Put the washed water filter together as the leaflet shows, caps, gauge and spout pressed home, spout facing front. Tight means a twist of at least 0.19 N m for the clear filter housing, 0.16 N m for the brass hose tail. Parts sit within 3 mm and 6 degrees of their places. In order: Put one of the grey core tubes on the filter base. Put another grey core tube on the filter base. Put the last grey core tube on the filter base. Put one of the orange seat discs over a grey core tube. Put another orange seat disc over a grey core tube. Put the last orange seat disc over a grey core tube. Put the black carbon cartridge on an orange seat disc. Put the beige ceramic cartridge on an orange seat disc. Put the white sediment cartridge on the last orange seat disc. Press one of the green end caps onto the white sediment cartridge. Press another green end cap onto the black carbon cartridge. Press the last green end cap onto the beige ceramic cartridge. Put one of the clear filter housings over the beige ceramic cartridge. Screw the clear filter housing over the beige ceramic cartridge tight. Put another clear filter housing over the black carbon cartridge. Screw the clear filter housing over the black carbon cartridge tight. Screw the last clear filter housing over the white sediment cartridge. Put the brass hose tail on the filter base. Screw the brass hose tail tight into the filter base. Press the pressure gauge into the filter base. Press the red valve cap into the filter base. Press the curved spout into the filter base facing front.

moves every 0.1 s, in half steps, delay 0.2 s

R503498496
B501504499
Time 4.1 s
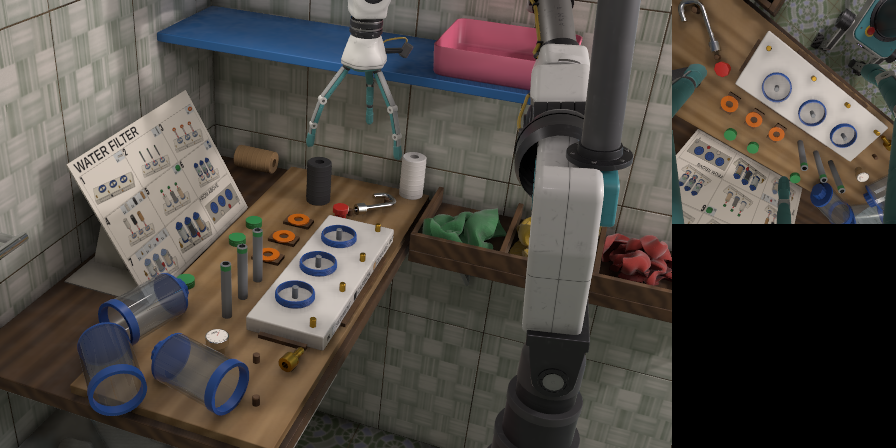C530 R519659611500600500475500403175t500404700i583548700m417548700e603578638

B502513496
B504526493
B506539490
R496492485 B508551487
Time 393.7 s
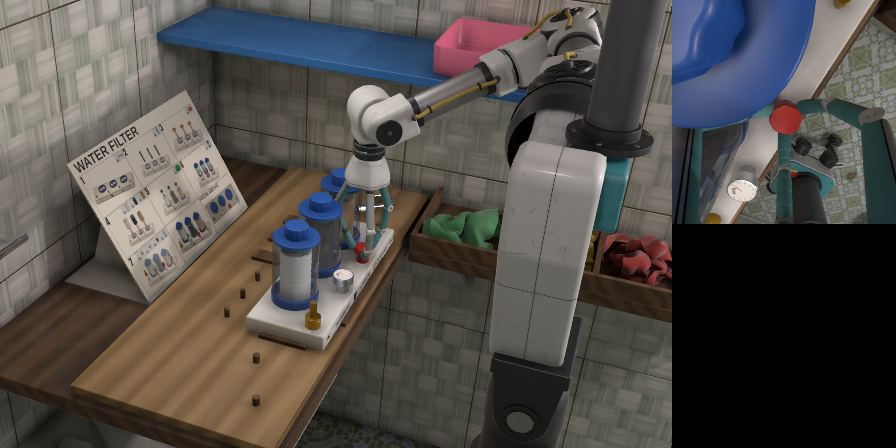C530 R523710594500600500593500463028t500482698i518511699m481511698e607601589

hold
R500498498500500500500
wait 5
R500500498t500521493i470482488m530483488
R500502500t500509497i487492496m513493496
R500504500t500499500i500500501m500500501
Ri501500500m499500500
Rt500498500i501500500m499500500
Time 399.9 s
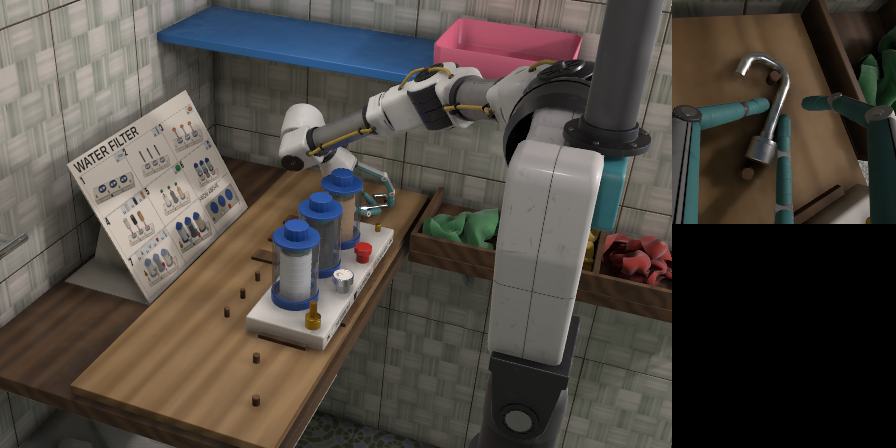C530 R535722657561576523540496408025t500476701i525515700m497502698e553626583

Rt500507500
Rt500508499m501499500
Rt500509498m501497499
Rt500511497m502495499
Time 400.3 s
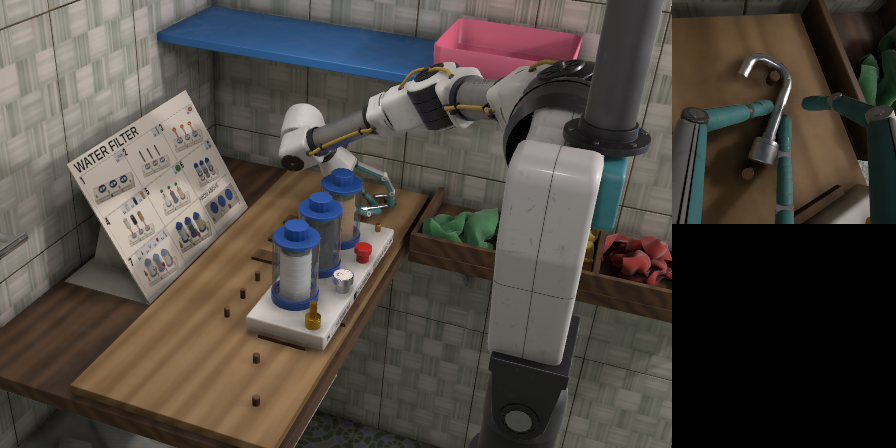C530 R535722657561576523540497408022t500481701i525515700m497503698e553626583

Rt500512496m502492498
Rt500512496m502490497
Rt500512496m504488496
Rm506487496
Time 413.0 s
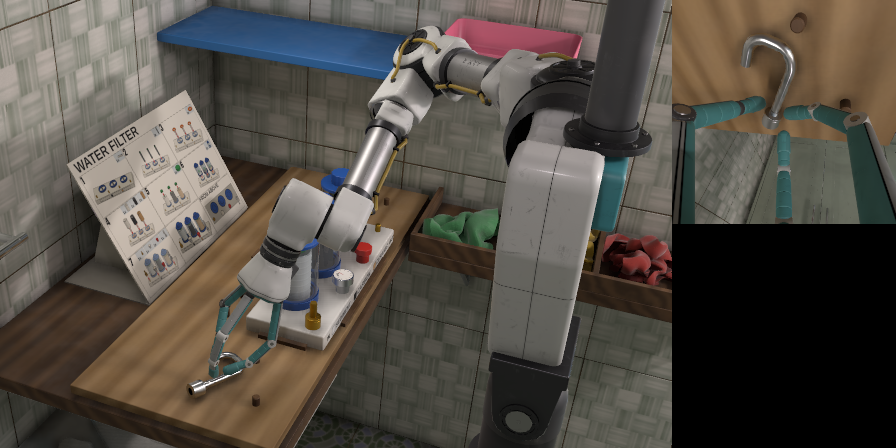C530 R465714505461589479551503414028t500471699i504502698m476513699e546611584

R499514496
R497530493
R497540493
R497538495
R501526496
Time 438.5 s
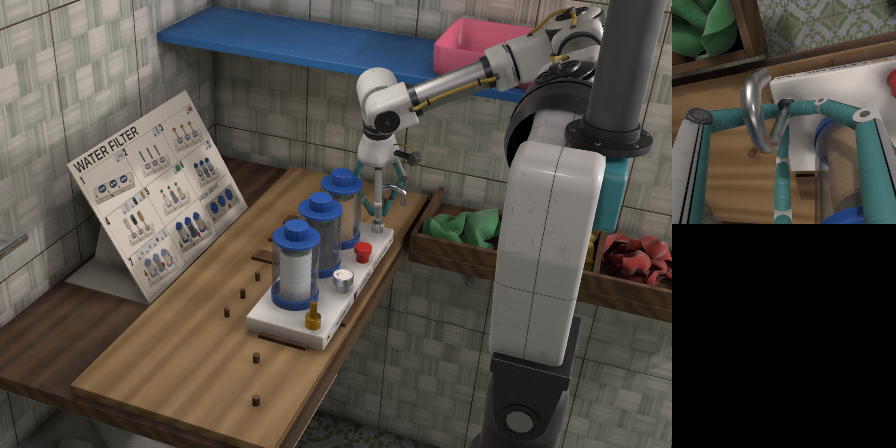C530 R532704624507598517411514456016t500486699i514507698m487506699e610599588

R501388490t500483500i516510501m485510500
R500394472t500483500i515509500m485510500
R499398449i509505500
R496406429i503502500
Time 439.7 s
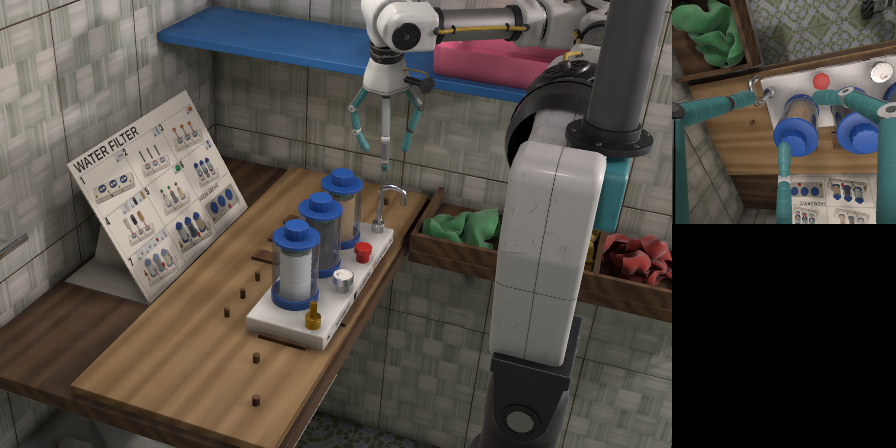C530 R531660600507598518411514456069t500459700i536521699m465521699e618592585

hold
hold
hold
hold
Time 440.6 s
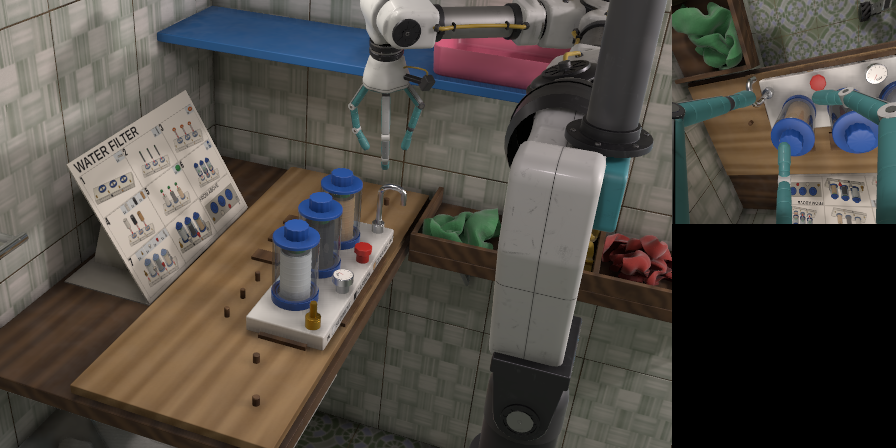C530 R531660600507598517411514456069t500459700i536521699m465521699e617592586

done
